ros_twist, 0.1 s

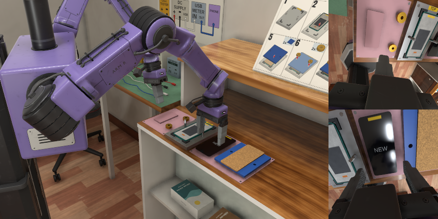R 540 -33 65, 0 0 -100, 43 -90 0, 85. L 418 207 106, 12 -25 -96, 41 -87 28, 0. Base. Camera 154 -894 654, 22 86 -46, 97 -26 -2

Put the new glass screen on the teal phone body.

right_twist: {linear: {x: -0.012, y: 0.000, z: -0.089}, angular: {x: 0.00, y: 0.00, z: 0.00}}
right_gripper: {position: 0.077}
left_twist: {linear: {x: 0.000, y: 0.000, z: 0.000}, angular: {x: 0.00, y: 0.00, z: 0.00}}
left_gripper: {position: 0.000}
cmd_vel: {linear: {x: 0.000, y: 0.000}, angular: {z: 0.00}}
